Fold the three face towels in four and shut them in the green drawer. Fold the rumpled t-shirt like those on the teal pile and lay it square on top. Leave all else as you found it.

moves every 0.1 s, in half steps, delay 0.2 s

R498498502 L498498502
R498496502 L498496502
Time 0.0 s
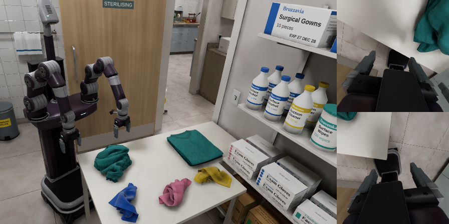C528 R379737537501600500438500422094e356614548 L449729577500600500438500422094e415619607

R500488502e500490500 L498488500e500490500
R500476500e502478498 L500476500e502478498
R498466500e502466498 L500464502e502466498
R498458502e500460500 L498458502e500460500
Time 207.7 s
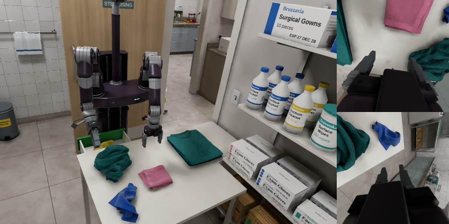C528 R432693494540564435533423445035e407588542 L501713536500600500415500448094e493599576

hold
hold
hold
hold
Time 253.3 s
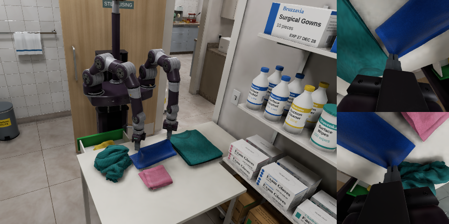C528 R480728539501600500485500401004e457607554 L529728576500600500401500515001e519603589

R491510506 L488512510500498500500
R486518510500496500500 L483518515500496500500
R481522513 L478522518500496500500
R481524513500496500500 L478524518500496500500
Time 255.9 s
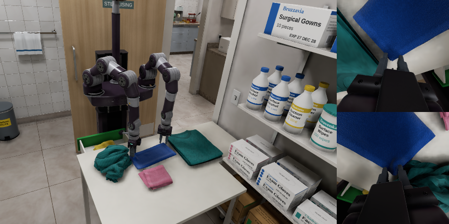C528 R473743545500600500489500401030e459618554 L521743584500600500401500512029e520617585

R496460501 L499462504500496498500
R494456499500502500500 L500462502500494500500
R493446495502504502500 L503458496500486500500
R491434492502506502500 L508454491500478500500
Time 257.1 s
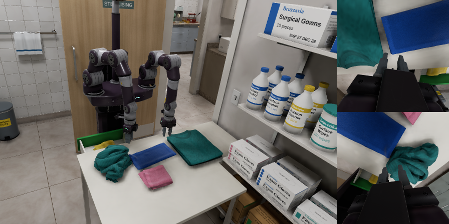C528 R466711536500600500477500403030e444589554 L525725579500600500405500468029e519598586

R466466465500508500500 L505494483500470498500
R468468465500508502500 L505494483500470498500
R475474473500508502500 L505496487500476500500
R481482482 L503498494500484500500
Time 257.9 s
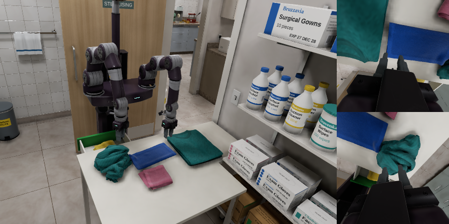C528 R456701526500600500468500405030e434582551 L527723574500600500420500440029e521597583

hold
hold
hold
hold
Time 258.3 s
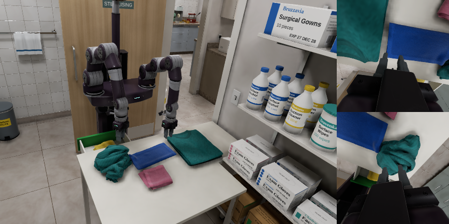C528 R456701526500600500468500405030e434583551 L527723574500600500420500440029e521597582

hold
R500500502
hold
R500498502
hold
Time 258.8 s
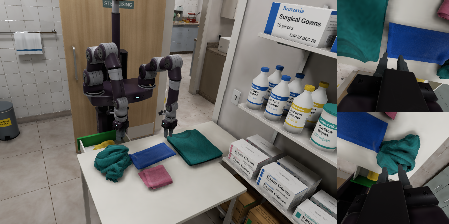C528 R456701526500600500468500405030e434583551 L527723574500600500420500440029e521597582

hold
L498508500500500500507
L498520500
L498530502
L496536499498498500500
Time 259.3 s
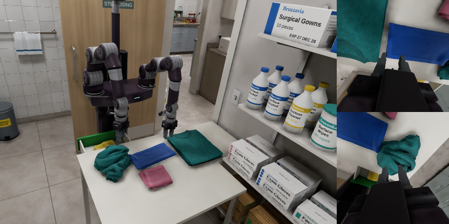C528 R456701526500600500468500405030e434583552 L527726573500600500420500440036e521599581

L496538499
L496538501498498502500
L496538501
L496538499498498502500
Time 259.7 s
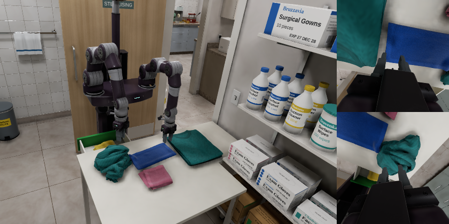C528 R457701526500600500468500405030e434583552 L526733573500600500420500439036e522605579

L498538500
L498538500
L498530500500498500500
L496518501
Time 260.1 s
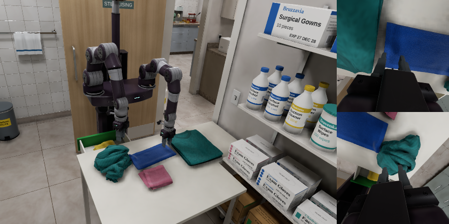C528 R456701526500600500468500405030e434583552 L526742573500600500421500439036e522614578

L496508501
Le481506525
Le483504527
Le483502527
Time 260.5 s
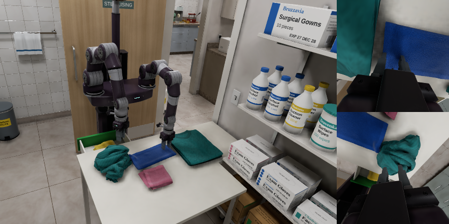C528 R456701526500600500468500405030e434583552 L525746573500600500422500438036e523619577

Le483504527
Le483504527
L500498502e485502528
L502498502
Le483504527
Le483504525
Le481504525
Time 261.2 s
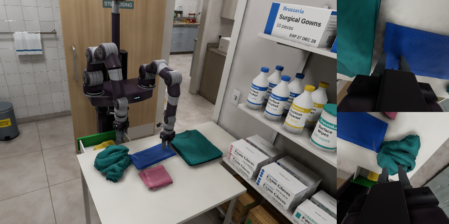C528 R456701526500600500468500405030e434583552 L526746573500600500422500438036e523619577

Le481504525
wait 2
L498500500
L498506500
L500508502
L500508502
L498510502
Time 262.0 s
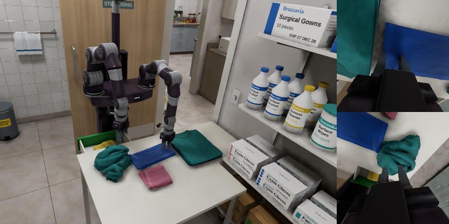C528 R456701526500600500468500405030e434583552 L526747573500600500422500438036e523620577

L498510502
L498508502
L498510502
L500498502
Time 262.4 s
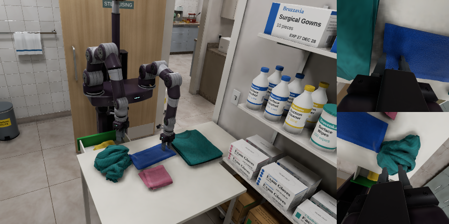C528 R456701526500600500468500405030e434583551 L526749573500600500422500438036e523622577

hold
hold
hold
hold
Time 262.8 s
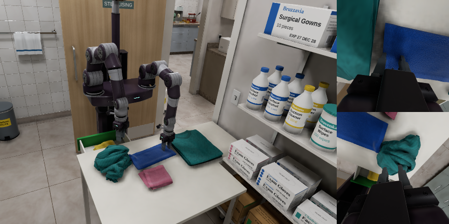C528 R456701526500600500468500405030e434583551 L526749573500600500422500438036e523622577

hold
L498500502500500500490
L498502502500500500490
L500502502498500500490
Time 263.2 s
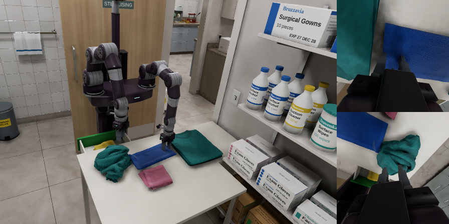C528 R456701526500600500468500405030e434583551 L526749573500600500422500438028e523622577

L500502502498500500490
L498504502500500500491
L498502502500500500491
L500502502500500500495
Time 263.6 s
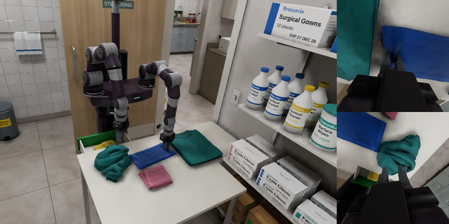C528 R456701526500600500468500405030e434583551 L526749573500600499422499438011e523622577

L500504502500500500495
hold
hold
hold
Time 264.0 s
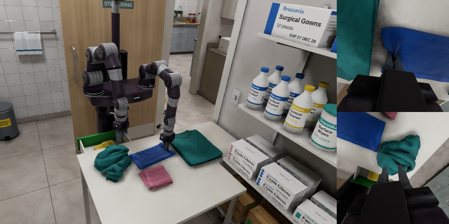C528 R456701526500600500468500405030e434583551 L526749573500600499422500438008e523622577

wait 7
L496494499
L494482499
L493470497502500500500
L491460496
L487460493
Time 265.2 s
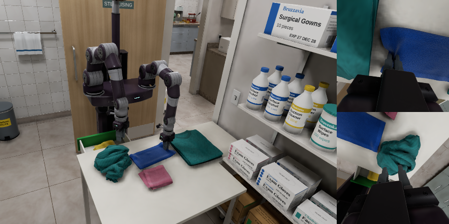C528 R457701526500600500468500405030e434583551 L525747572500600499422500438008e523620577

Re501502496 L483462491e475468505
Re501500496 L480464486e468470508
L476466485
L475468483500500500500
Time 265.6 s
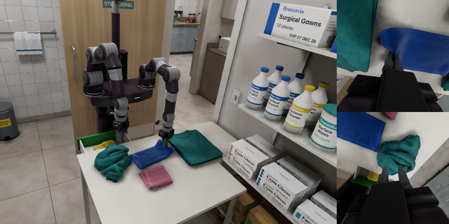C528 R457701526500600500468500405030e434583551 L523739570500600500422500438008e519613577

L475470483
L478476486
L485484491
L493492497
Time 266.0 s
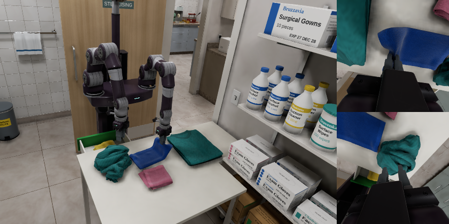C528 R456701526500600500468500405030e434582551 L517732566500600500422500438008e511605577

hold
hold
L500498502
R498498500 L498496500
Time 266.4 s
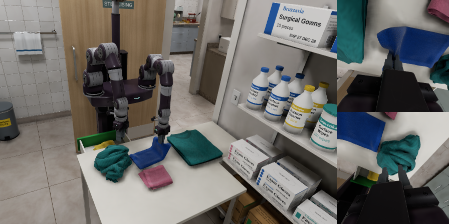C528 R456701526500600500468500405030e434582551 L516730565500600500422500438008e510604577

R489498492500498500500 L491494494
R481498484500496500500 L484490489
R470500474500494500500 L477482483
R462500464500492500500 L470478478
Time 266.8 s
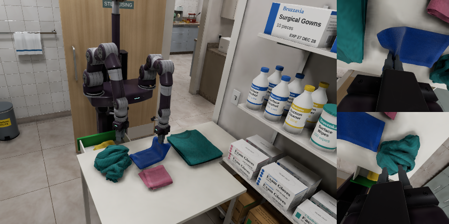C528 R455701525500600500469500405030e433582550 L515730564500600500422500438008e508604577

R460500464498492500500 L466482473
R464498467498492500500 L464488473
R467498469500492500500 L462494473500500500500
R473498472500490500500 L462504473
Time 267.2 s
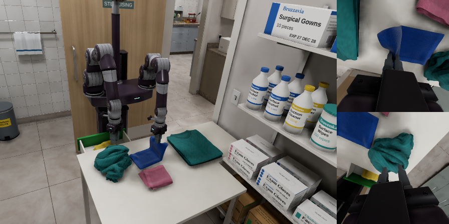C528 R447701517500600500475500403030e428583546 L508726559500600500422500438008e502601575

R474498475500490500500 L460514472
R478498478498492502500 L460520472
R481498482498492502500 L462522473
R485498485500492500500 L464526475
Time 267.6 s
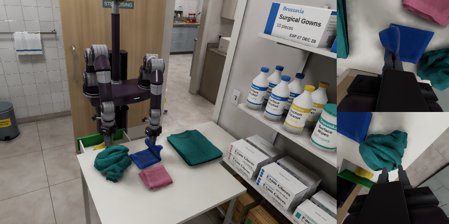C528 R441701511501600501482501402030e424584542 L500728552500600501422501438008e494604571

R488498490 L468530478
R491498492500496500500 L471534480
R493498493 L473538481
R493498493 L475540481
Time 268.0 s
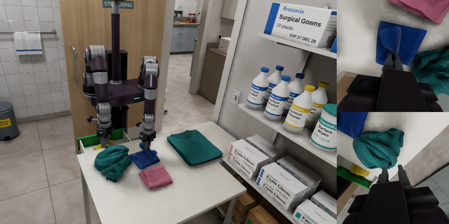C528 R438701507500600500486500401030e422584541 L492734547500600501422501438008e489612567

R495498495498498500500 L480530486
R496498497 L485520491
R498498502500498502500
hold
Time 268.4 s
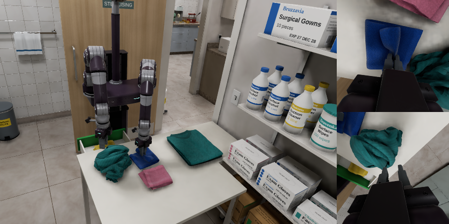C528 R437701505501600500488500401030e422585540 L487742542500600501422500438008e485619565

R502498502500500500500
L500500502
L500500502
hold
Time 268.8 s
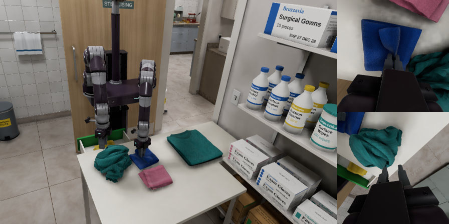C528 R437701505500600500489500401030e422585540 L487743542500600500422500438008e485619565

hold
R501498504
hold
hold
hold
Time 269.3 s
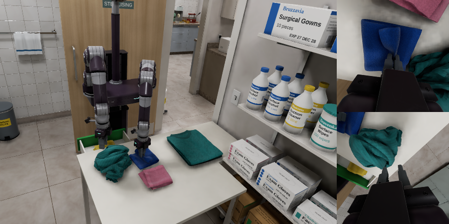C528 R437701505500600500489500401030e422585540 L487743542500600500422500438008e485619565

L501496504500500500540
L501494504500500500540
L503492505498500500540
L504492503498500500522
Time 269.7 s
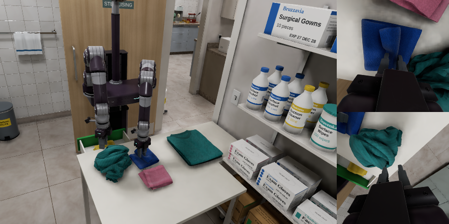C528 R437701505500600500489500401030e422585540 L487742542500600500422500438039e485619565

L502494502
hold
hold
hold
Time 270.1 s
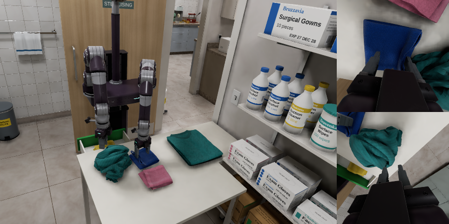C528 R437701505500600500489500401030e422585540 L487741543500600500422500438070e485618565

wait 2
L500492502
L496484499
L494476497
L494470497
L496462499502500500500
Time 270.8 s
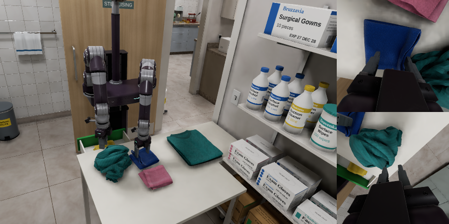C528 R437701505500600500489500401030e422585540 L487739542500600500422500438070e485615566

L500456502
L505452505
L510454510
L519470518
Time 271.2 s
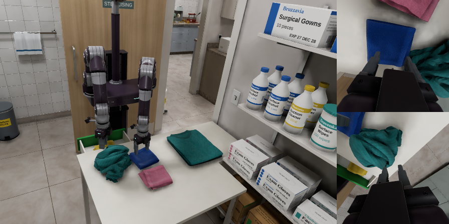C528 R437701505500600500489500401030e422585540 L486732542500600500422500438070e484610567

L528488526
R502498502 L542498534
L549500542
L542498536
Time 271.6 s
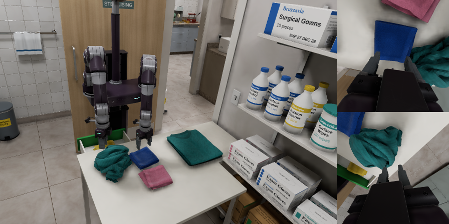C528 R437701505500600500489500401030e422585540 L490726545500600500422500438070e487604570

L528498526500500500500
L514498513
hold
hold
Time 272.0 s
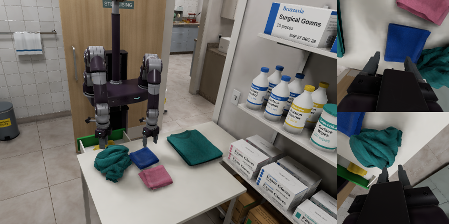C528 R437701505500600500489500401030e422585540 L499726552500600500422500438070e495602573

L506500489498502500476
L517500475498504500500
L526500460498508498500
L532500451496510497500
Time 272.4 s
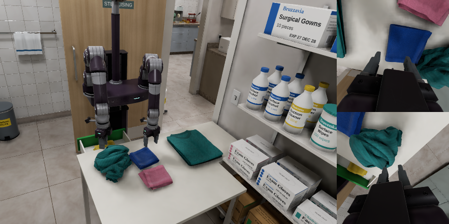C528 R437701505500600500489500401030e422585540 L500726550500600500421500439046e496603572

L533500445496510497500
L533500445496508497500
L532500447494510497500
L534502447494510497500
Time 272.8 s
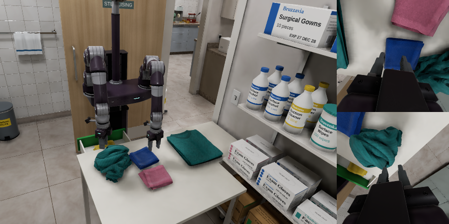C528 R437701505500600500489500401030e422585540 L507726539501600498417500444046e499607570

L534502449494510497500
L532502449496510497500
L532508451
L532516451
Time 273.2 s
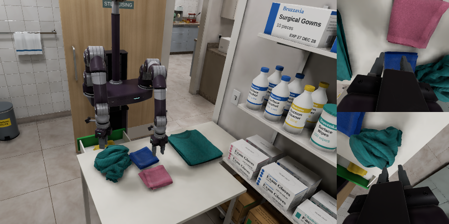C528 R437701505500600500489500401030e422585540 L513727529503600495413500450046e501611569

L529524453
L527530456
L520524467
L514516478
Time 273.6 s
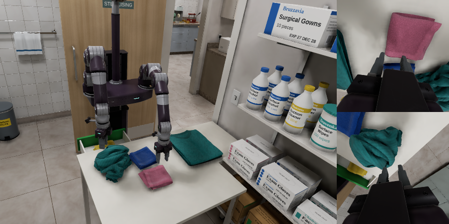C528 R437701505500600500489500401030e422585540 L521731516503600495412501452046e505626565

L508508489
hold
L500498502498500500500
hold
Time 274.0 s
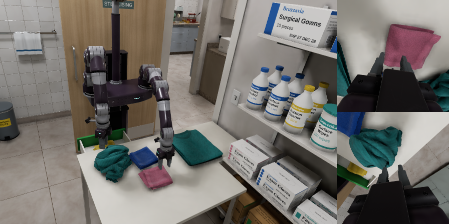C528 R437701505500600500489500401030e422585540 L524735512503600495412501452046e505631564

L500500502498500500497
L502506502500500500497
L503516505500502500500
L507526507
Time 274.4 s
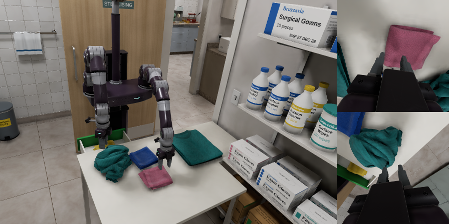C528 R437701505500600500489500401030e422585540 L524735512504600494412500452043e505632564

L507534507502502502500
L507528505502502502500
L505518505
L502506502
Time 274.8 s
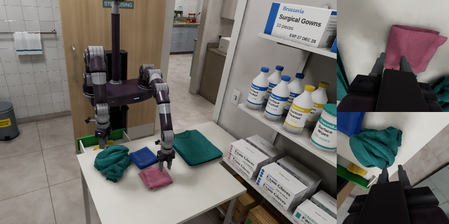C528 R437701505500600500489500401030e422585540 L525742512502600495412500453043e507639565

hold
hold
L499498504
L499504504
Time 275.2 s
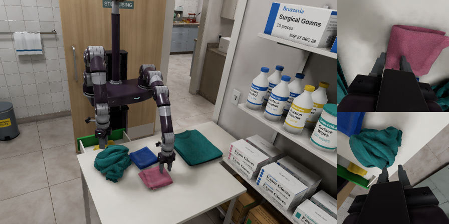C528 R437701505500600500489500401030e422585540 L525743513502600495411500454043e507640565

L500508502
L500508502
L500508502
L500508502
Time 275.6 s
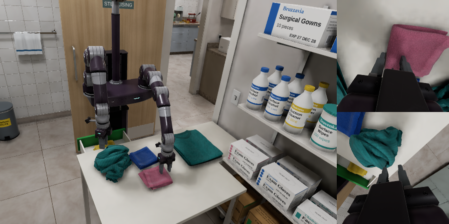C528 R437701505500600500489500401030e422585540 L525745513502600495411500454043e507641565

L500508502
L500510502
L499510504
L499510504
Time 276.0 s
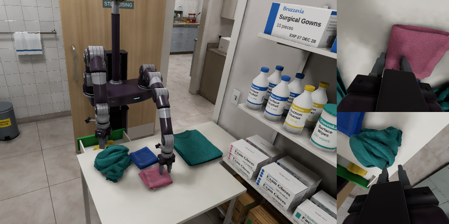C528 R437701505500600500489500401030e422585540 L525747512502600495411500454043e507644565

L501512504
L500496502
hold
hold
